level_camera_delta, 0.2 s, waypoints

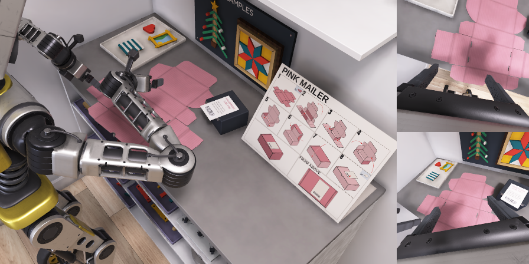R -184 860 936, 22 61 76, 97 -6 -24, 110. L -385 942 1025, 33 90 27, 72 -5 -69, 110. Base. Camera 1090, -1 77 64, 100 1 0

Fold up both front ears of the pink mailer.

R503535467484522518500 L500499500 B500500500
